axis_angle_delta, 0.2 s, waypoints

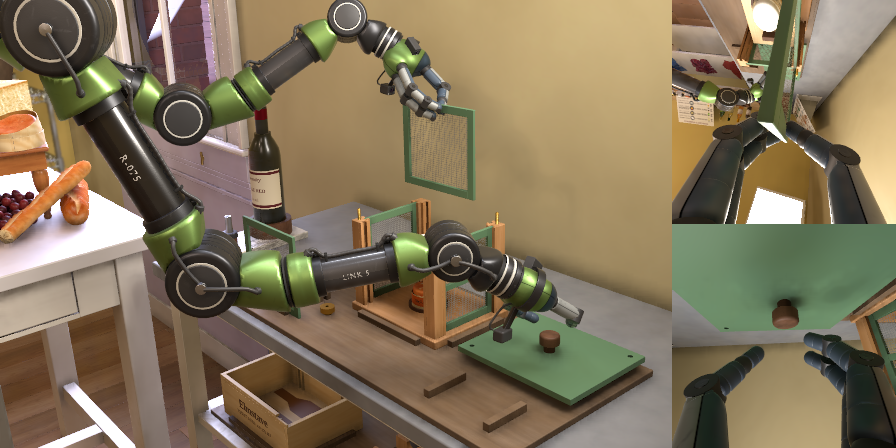R 673 -517 102, 73 17 -66, -22 98 1, 43, tips 0 -31 145, 12 30 147, -12 30 147. L 717 -206 375, -5 -77 -64, 100 -2 -6, 0, tips 0 8 144, 12 -7 146, -12 -8 147. Base. Camera -236 -1290 688, 52 78 -34, 82 -57 -6

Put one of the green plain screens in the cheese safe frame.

right position: 0.0 0.1 -0.7; rotation: -0.81 0.18 -0.55 0.2; gripper: 4.4; thumb: 0.0 -0.1 0.0; index: 0.0 0.0 0.0; middle: 0.0 0.0 0.0
left position: 1.4 -3.2 -2.0; rotation: 0.06 0.54 0.84 0.2; thumb: 0.0 -2.3 -1.3; index: 0.0 1.8 -0.9; middle: 0.0 2.0 -1.1
base: 0.0 0.0 0.0
